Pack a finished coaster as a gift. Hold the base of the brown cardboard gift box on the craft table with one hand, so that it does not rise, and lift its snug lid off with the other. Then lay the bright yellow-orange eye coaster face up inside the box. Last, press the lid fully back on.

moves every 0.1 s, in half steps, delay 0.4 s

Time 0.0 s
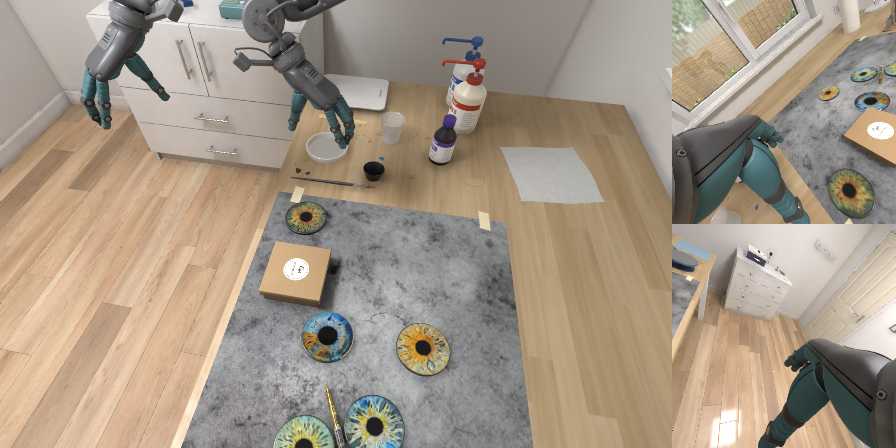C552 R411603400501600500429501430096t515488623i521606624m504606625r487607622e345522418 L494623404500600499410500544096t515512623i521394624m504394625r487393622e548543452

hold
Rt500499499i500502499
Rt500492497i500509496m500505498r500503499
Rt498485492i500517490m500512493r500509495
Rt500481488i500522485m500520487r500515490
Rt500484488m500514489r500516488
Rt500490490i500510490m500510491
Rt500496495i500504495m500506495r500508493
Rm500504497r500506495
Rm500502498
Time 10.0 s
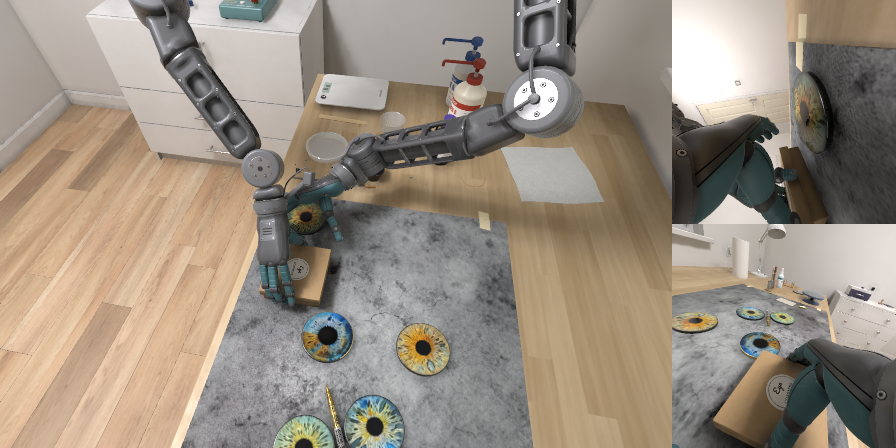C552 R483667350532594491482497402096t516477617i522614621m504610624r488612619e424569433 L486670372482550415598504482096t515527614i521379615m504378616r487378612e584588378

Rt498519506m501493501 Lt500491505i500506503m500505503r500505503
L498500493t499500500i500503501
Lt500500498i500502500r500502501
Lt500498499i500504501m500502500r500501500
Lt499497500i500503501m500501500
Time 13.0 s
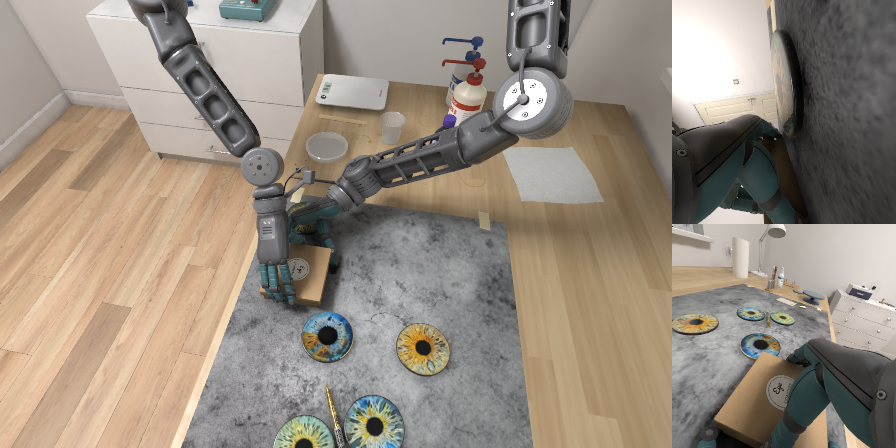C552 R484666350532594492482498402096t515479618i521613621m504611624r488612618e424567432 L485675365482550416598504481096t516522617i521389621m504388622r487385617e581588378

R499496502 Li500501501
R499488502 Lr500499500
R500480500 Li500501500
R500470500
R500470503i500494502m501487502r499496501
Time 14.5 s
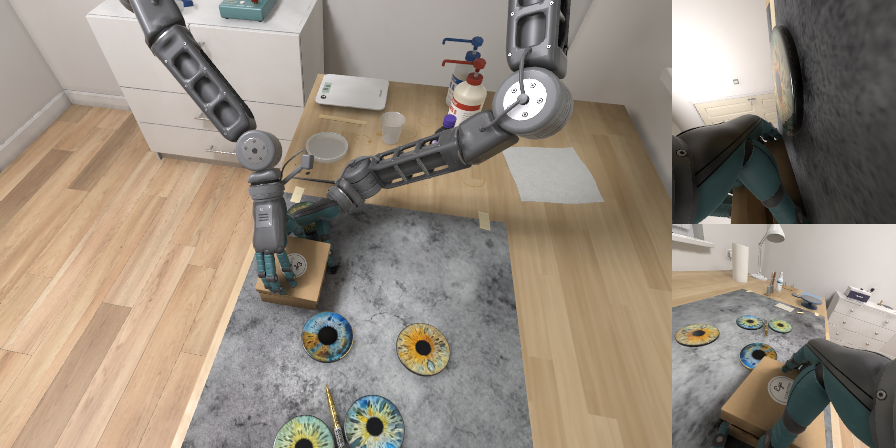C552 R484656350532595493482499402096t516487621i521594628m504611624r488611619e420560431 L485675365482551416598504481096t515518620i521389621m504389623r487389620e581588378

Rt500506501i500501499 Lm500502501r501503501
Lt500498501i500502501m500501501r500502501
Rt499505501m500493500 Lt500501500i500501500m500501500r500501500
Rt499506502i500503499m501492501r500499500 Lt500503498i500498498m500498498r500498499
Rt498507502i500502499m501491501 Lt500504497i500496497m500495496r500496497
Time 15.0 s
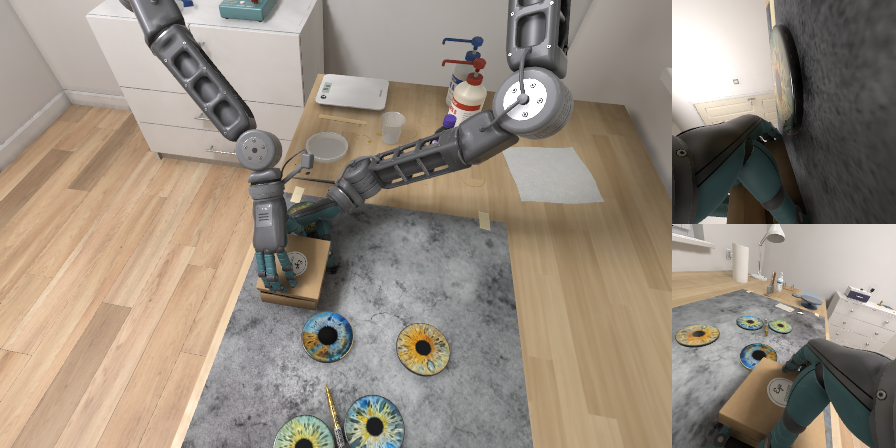C552 R484656350532595493482499402096t515484620i521593628m504608625r488610620e420560431 L485675365482550416598504481096t515514621i521390621m504389622r487389620e581588378

Rt498508502 Lt500508495i500489493m500490493r500489492
Rt498506501 Lt503510495i500492495m500492495
Rt498503500i500504499m501491501 Lt501507496i500495497m500495497
Rt498501499i500505498m501492501 Lt499503497
Rt498500499i500506498r500500501 Lt498501499
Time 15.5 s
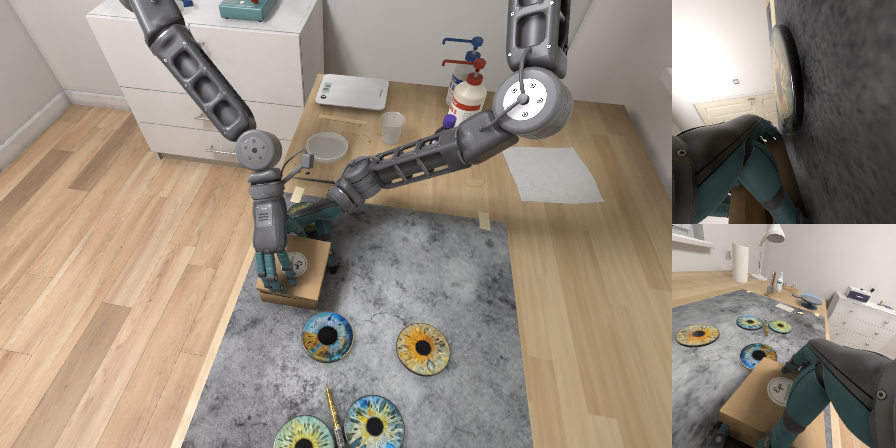C552 R484656350532595493482499402096t516486621i521592628m504610625r487610619e420560431 L485675365482551416598504481096t515518619i521388619m504387621r487387619e581588378

Rt498503501i500505499m501492501 L500500503i500499500
R500502500500498500500t500508502i500501499m500491501r500499500 L502498507
R499502502498494499500t500514504i500497500m500489501r500496501 L502498513
R499504502496488499500t500512503r500497501e492514512 L504496522
R499506502491484498500t499510502i500502499r500498501e486528525 L507494535
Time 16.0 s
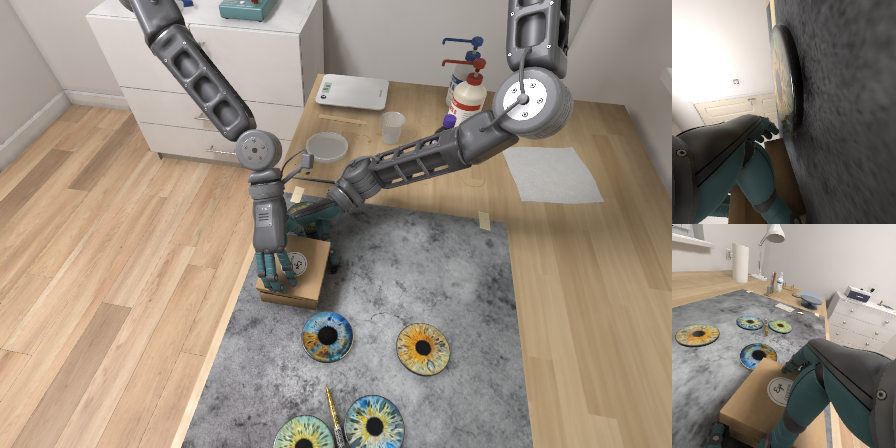C552 R484656350532595493482499402096t515484620i520592628m504609625r488610619e420560431 L485675365482551416598504481096t515526615i521379615m504379615r487377612e581588378

R499510504490484496500t498508502i500505499m501490502e487536531 L508492539
R497510503489484498500t497505501i500507499m501491502e488538532 L508492531
R500510503489482498500t497502500e491546537 L504494517
R502512501486484498500t498500499i500506498m502492501r500499500e495558546
R500512503486486498500t498498499e499562550
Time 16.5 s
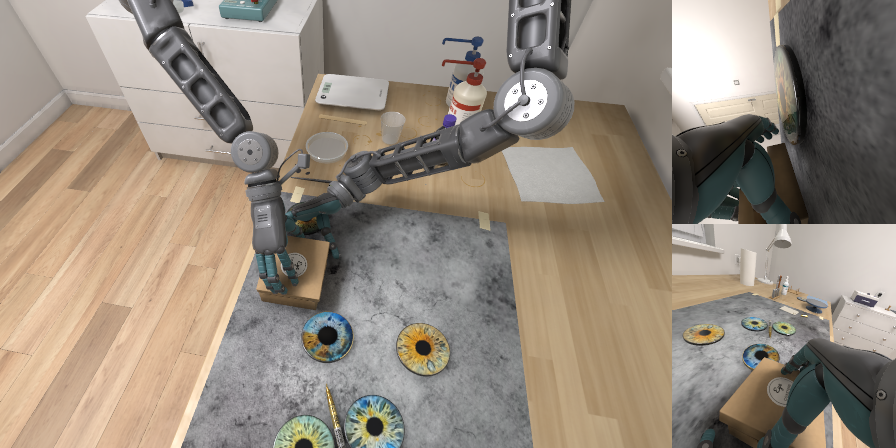C552 R483657350533594492489496401096t516486621i521589628m503610624r488610620e419563434 L486674369482550416598504481096t515528614i521378614m504379615r487377612e582589379

R497512503487490500500t499499499i500504499m501494501r500501500e502558547 L500500500
R496508502489494501500t499504501i500503499m500494501e504548541
R499508502492498501500t500509503i500501500e508540533
R500506503494500500500t500511503i500498500m500494501r500498501e507530525
R502504501497500500500t500509502m500492501r500497501e507520517
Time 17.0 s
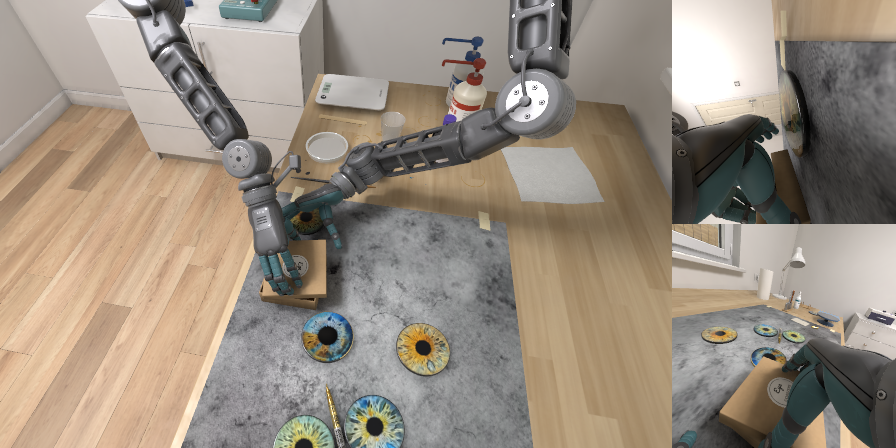C552 R483660350536592487503485401096t514483620i521594628m504608625r488609620e417575443 L487673373482551416598504481096t515528614i521378614m504379615r487377612e583589379

Rt499503501i500499500m500495501r500498500
Rt499498499i500501500m500498500r500499500
Rt499495498i500502500m500501499r500503499
R500502500t499494498i500505499m501503498r500505497
Rt500491495i500517492m501512491r500510493
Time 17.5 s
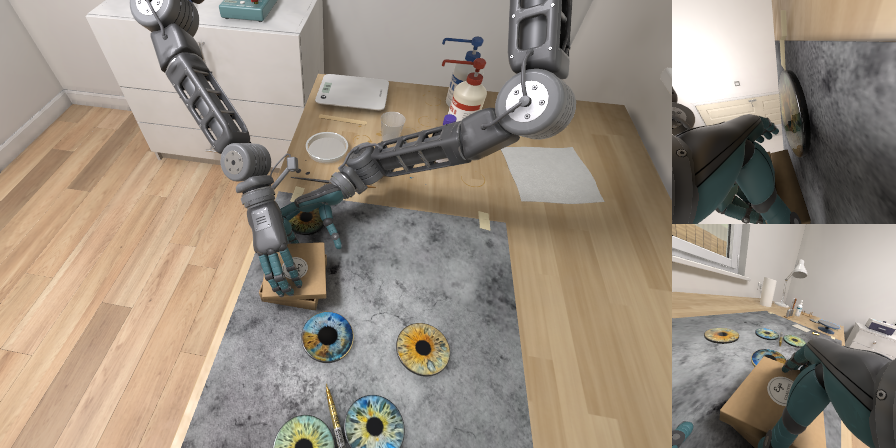C552 R482661351536592482505478403096t516486621i521594627m504610625r488610620e418583451 L487673373482550416598504481096t515528614i521378614m504379615r487377612e583589379

Rt503486491i500527485m500515488r500513490
Rt500491494i500523486m500510491r500511492
Rt499495496i500514491m499505496r500506496
hold
hold
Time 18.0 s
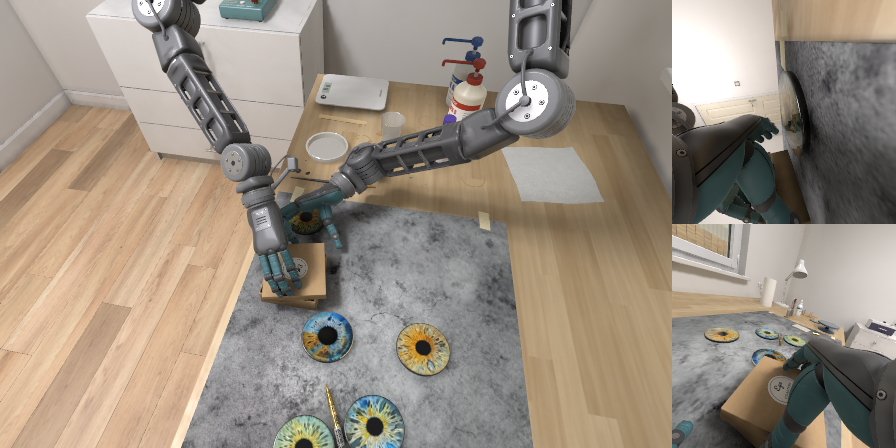C552 R482661350536592481505478403096t515478618i521601626m505615621r488616616e419584451 L487673373482550416598504481096t515528614i521378614m504379615r487377612e583589379

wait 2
R501504496506500502500
R501508493513502503500e505478467
R500508487522502506500e509468453
R499510489524502505500t500504502i500496503m500496503r500495503
R501508490522502506500t500503502i500499501m500499501
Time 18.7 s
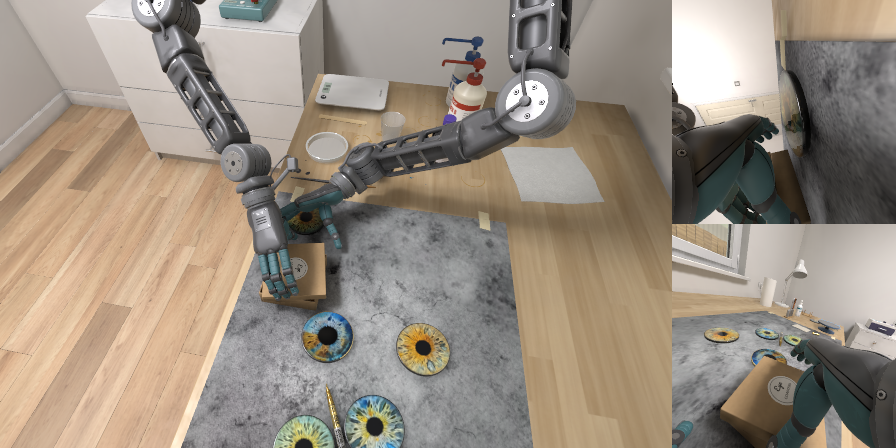C552 R482661350536592481505478403096t515469612i521624611m504625613r488626609e419584451 L487673373482550416598504481096t515528614i521378614m504379615r487377612e583589379

R499506492517502504500t500506503i500497501m500498500
Rt500499500i501500500m500499500r500499501
Rt500501501i500498501m500498501
R499502502t500504502i500497502m500498502
Rt500499500i500497503m500497503r500496503
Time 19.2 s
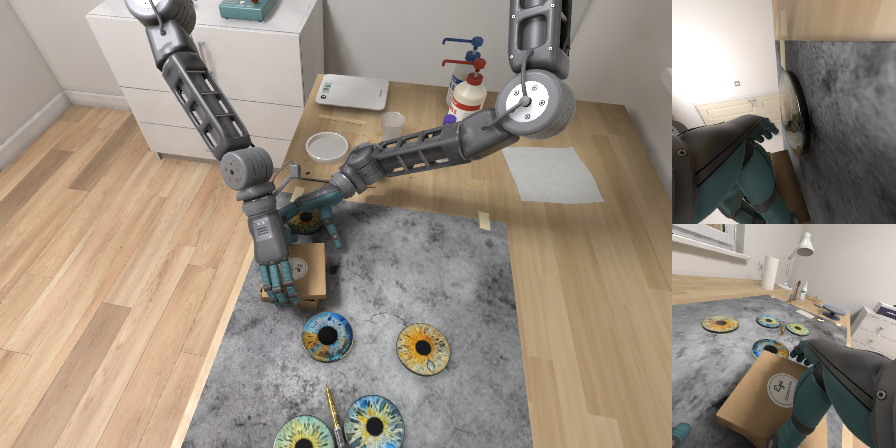C552 R483663349532595496504494400096t515471613i521622613m504623614r488623611e421576441 L487673373482550416598504481096t515528614i521378614m504379615r487377612e583589379

Rt500506504i500491507m500489508r500488508
Rt500510506i500490507m500489508r500488508
Ri500493504m500493504r500495503
Rt500501500i500498501m500500499
Rt500503500i500496501m500500499r500497501
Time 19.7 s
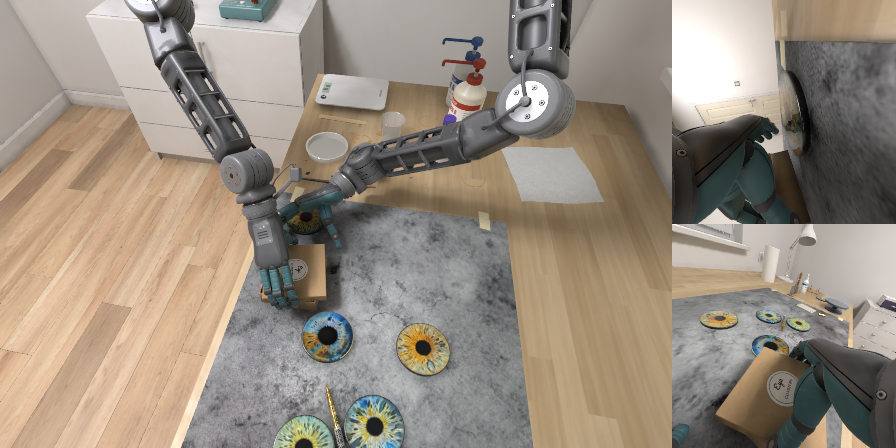C552 R483664348531595500504499400096t515475615i521619615m504621616r488621613e422574438 L487673373482550416598504481096t515528614i521378614m504379615r487377612e583589379

Rt499507502i500494502m500498500r500498501
Rt499509503i500493502m500497500
R500500500r500497501
R500498500t499506502m500497501r500496501
R500492500
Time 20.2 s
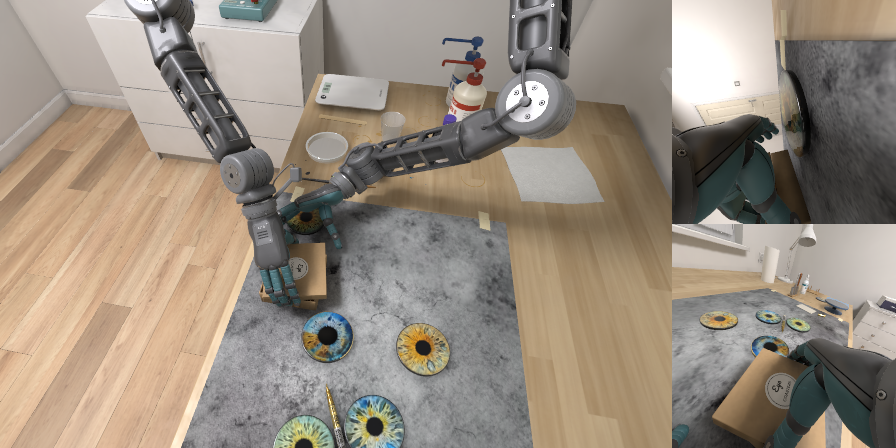C552 R483664348531595500504498400096t516476617i521614619m504613621r488613618e422574438 L487673373482550416598504481096t515528614i521378614m504379615r487377612e583589379

R500484500t498504501i500493503r500497501
R500476500500504500500
R500474500500508500500
R502474501501514498500
R502476501501518498500
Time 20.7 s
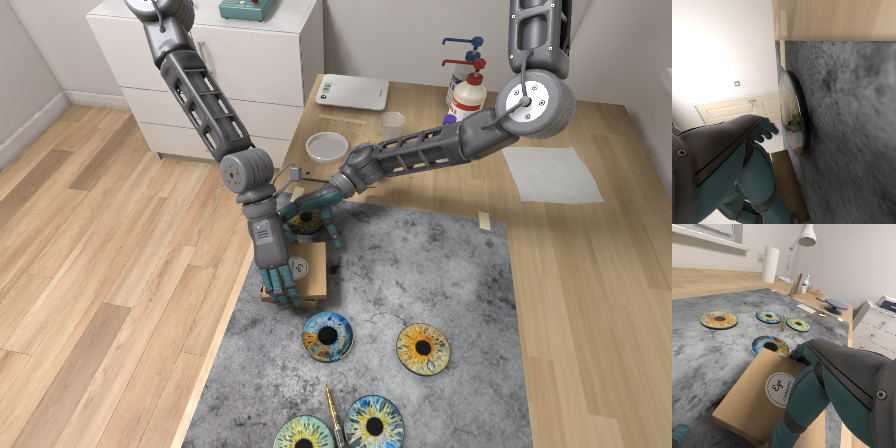C552 R483664348531595500504498400096t516479618i521614619m504613621r488613618e422574438 L487673373482550416598504481096t515528614i521378614m504379615r487377612e583589379

R500478500500520500500
R503484500500518500500
R503490500500514500500
R500494500500508500500t497504502m501497501r500498501
hold
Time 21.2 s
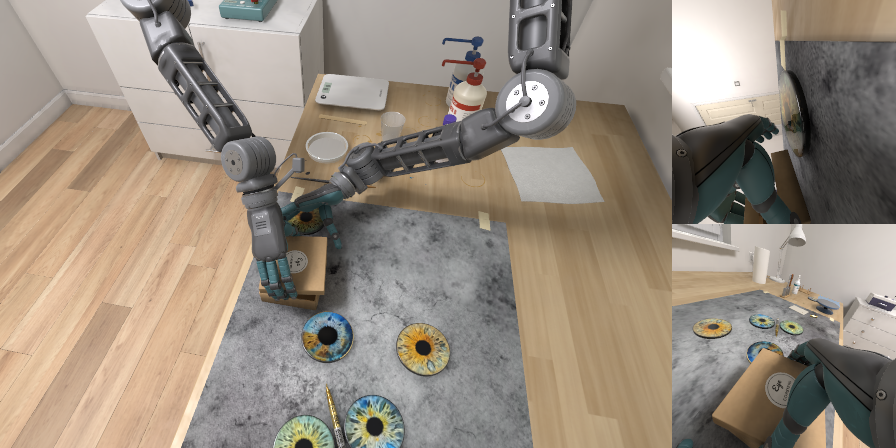C552 R483657348531595498495499400096t516479618i521614619m504613621r488613618e419574441 L487673373482550416598504481096t515528614i521378614m504379615r487377612e583589379

hold
hold
R495488496
R488476492t499505501i499495502m500498500
R471472491t499504501
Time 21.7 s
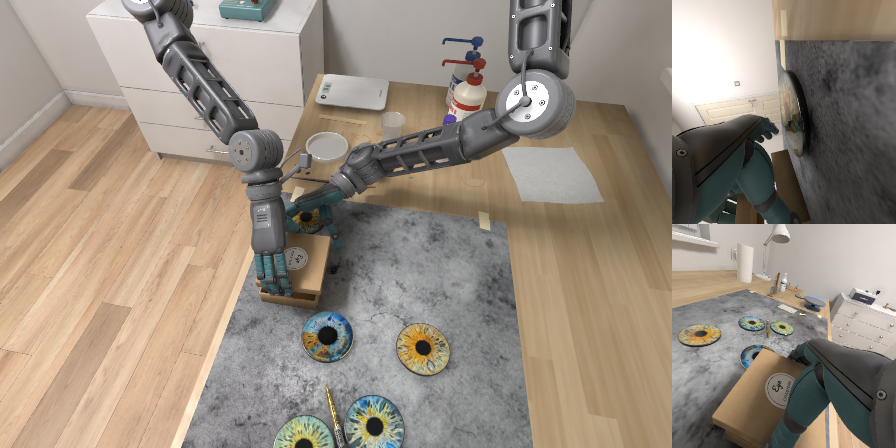C552 R483655348531595494485499401096t515478618i521613620m504613622r488613618e419576442 L487673373482550416598504481096t515528614i521378614m504379615r487377612e583589379

R454478495500502500500r501498501
R435482502t499502500i500495502 L502498504
R418484509 L502496510500498500500
R411488518501502498500r500497501 L507484517507488498500
R413494530500502497500 L516472522515474497500
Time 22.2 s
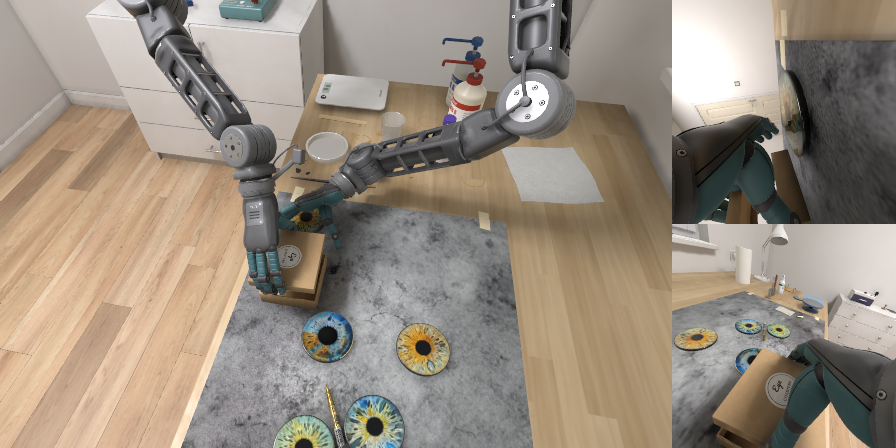C552 R479651347531595494485499401096t515479618i521614619m504613621r488613618e417574442 L487673373482550416598504481096t515528614i521378614m504379615r487377612e583589379

R419500541 L531456519525460498500e518498500
R424508548 L542448510530450499500e524496500
R433512550501502498500 L549446487533444502500e531492498
R444514549 L552454468533444505500e537490497
R459514541 L553464454532444509500e539488494
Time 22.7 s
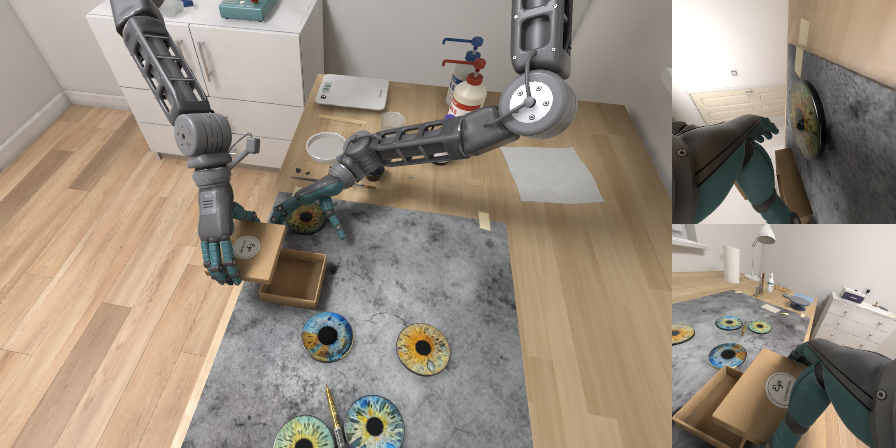C552 R459648351531595493484499401096t516479617i521614619m504613621r488613618e407568450 L489669377492556418600504493096t515528614i521378615m504379615r487377612e584590380

R472510529 L551472444529444512500e538488496
R486504517t497501500 L549478437528444516500e538486496
L548482433528444519500
L546488429527444521500
L546492429523444522500
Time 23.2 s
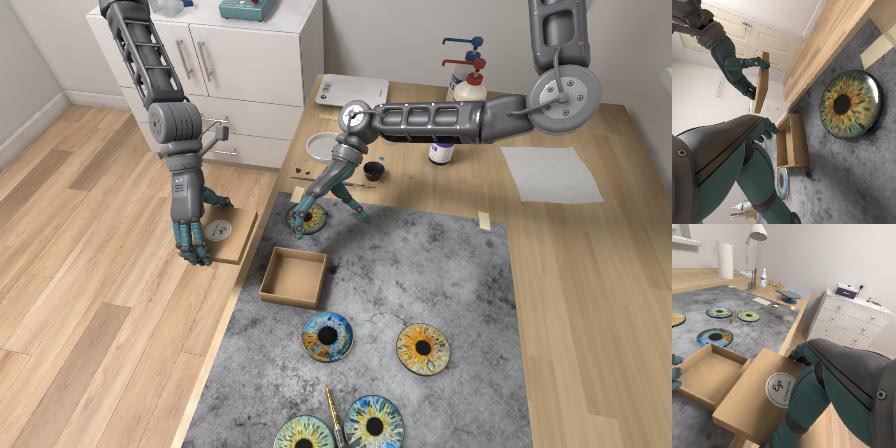C552 R444651363532595493483499402096t516479617i521614619m504613621r488613618e399564462 L503658371524578442591503541096t515528614i521378615m504379615r487377612e593588379

L546496429520444525500
L547500430519444527500
L549502428516446530500e534486503
L547504430512446532500
L547504430509444532500
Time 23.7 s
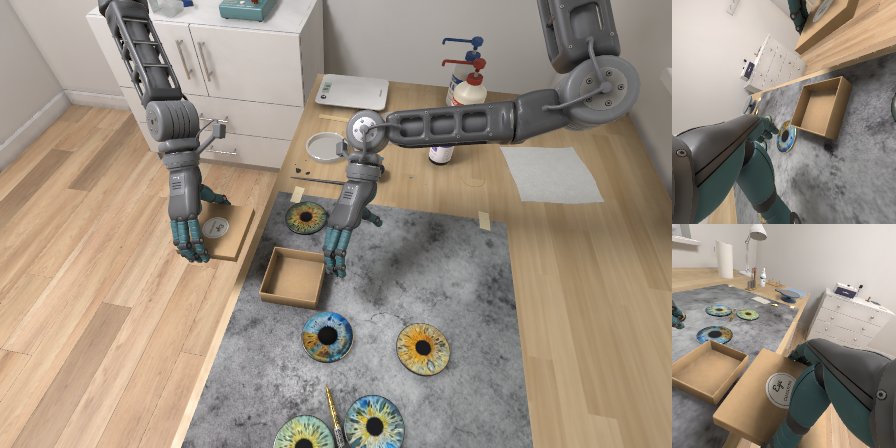C552 R443651364532595494483499402096t515479617i521614619m504613621r488613618e398564464 L515656355530592475560502580096t515528614i521378615m504379615r487377612e602584379

L548508433507444532500
L548510433502444534500
L549514434500444534500
L549514434495444533500e518502513
L548516438492446533500e514504512
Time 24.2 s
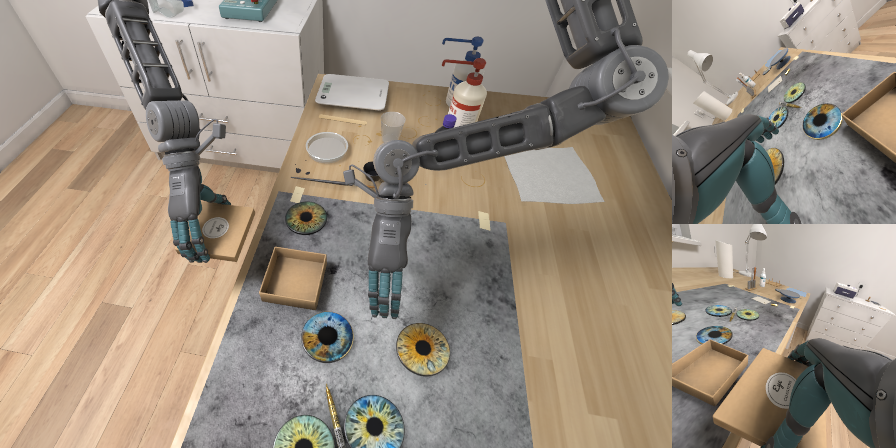C552 R443651364532595494483499402096t515479617i521614619m504613621r488613618e398564464 L528657336507600499509501600096t515528614i521378615m504379615r487377612e612582381

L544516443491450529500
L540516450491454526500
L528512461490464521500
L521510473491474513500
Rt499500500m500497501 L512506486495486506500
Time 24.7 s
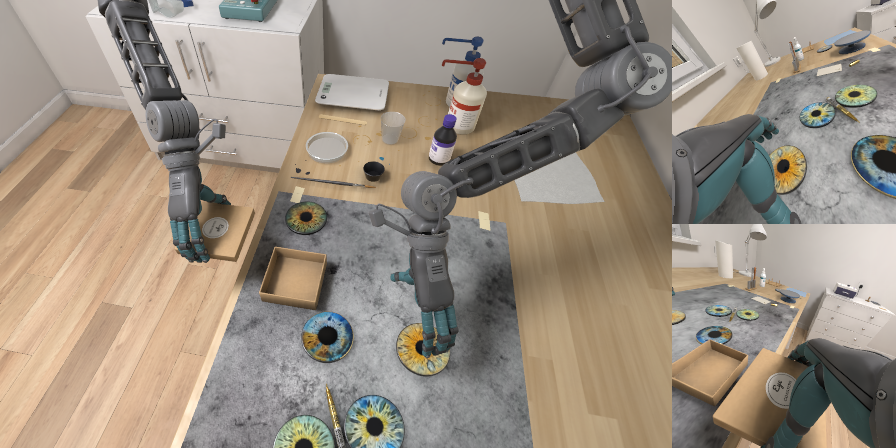C552 R443651364532595494483499402096t515479617i521614619m504613621r488613618e398564464 L539661320481598492462500593096t515528614i521378615m504379615r487377612e617583385

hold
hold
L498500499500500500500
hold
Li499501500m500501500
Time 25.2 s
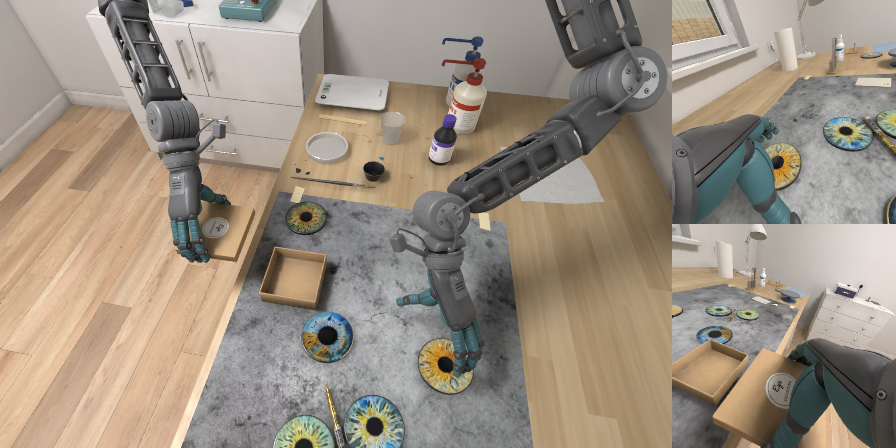C552 R443651364532595494483499402096t515478617i521614619m504613622r488613618e398564464 L544663314473595482444500583096t515528614i521378615m504379615r487377612e616585387

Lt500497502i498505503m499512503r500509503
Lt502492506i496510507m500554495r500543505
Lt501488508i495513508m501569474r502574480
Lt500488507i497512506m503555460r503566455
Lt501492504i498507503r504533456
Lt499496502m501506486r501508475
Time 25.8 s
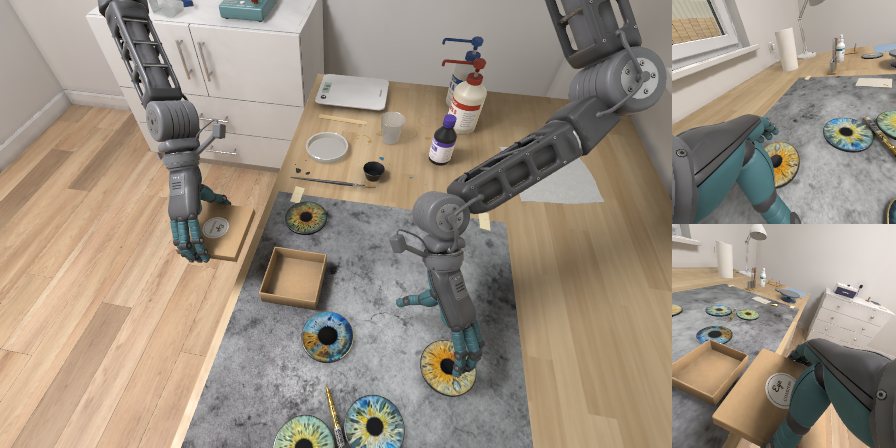C552 R443651364532595494483499402096t515478617i521614619m504613622r488613618e398564464 L544663314473595482444500583096t515527614i520380615m504382616r487380612e616586387

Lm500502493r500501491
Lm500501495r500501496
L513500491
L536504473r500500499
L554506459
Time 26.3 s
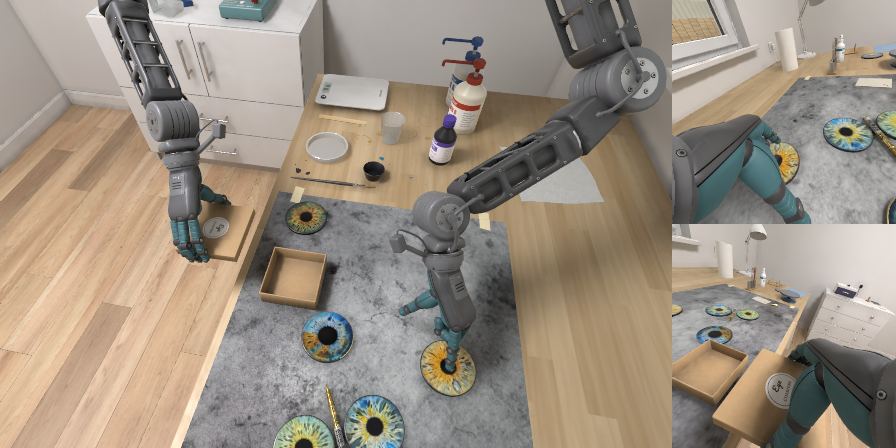C552 R443651364532595494483499402096t515478617i521614619m504613622r488613618e398564464 L544663314473595482444500583073t516513623i515394624m506455579r490459570e616586387

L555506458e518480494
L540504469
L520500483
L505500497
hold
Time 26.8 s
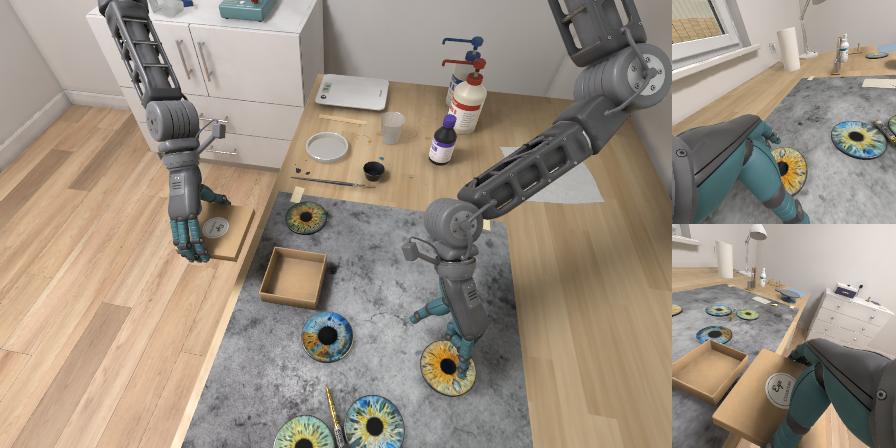C552 R443651364532595494483499402096t515478617i521614619m504613622r488613618e398564464 L550663309473595482445500583072t515512623i515394624m506456574r490460566e618584387

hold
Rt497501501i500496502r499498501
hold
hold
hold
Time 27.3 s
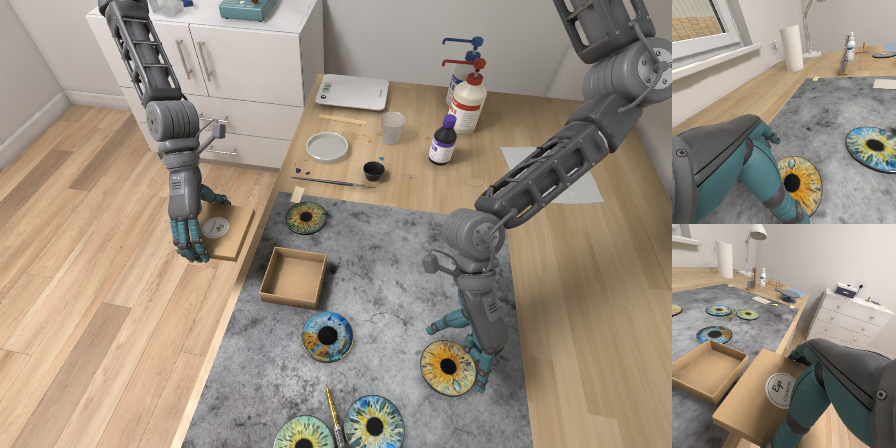C552 R443651364532595494483499402096t515478617i521614619m504613622r488613618e398564464 L555664305473595482445500583072t515512623i515394624m506456574r490460566e620582386

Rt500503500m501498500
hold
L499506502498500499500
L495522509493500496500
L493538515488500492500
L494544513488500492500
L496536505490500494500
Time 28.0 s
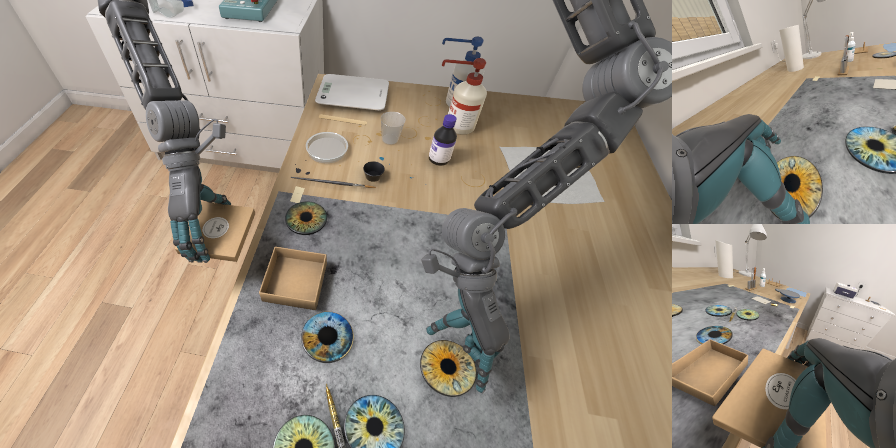C552 R443651364532595494483499402096t515478617i521614620m504613622r487613618e398564464 L555664305473595482445500583072t515512623i515394624m506456574r490460566e620582386

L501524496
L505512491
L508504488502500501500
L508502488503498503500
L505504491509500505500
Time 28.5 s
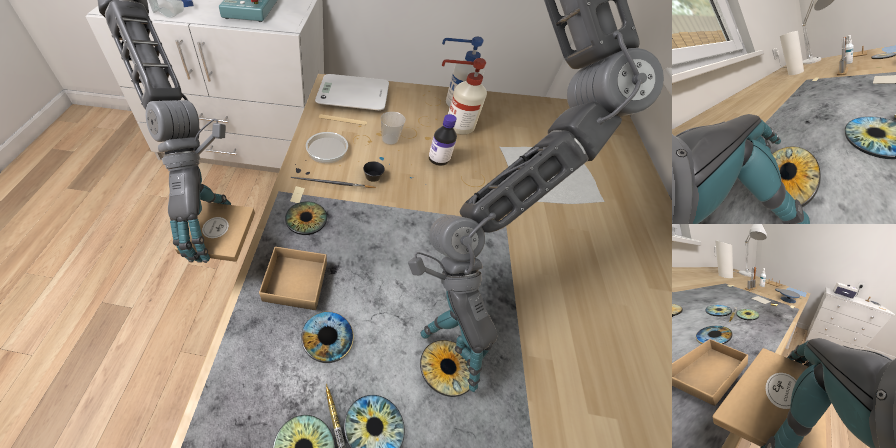C552 R443651364532595494483499402096t515478617i521614620m504613621r487613618e398564464 L554672307478594475445509583072t515512623i515394624m506456574r490460566e616587388

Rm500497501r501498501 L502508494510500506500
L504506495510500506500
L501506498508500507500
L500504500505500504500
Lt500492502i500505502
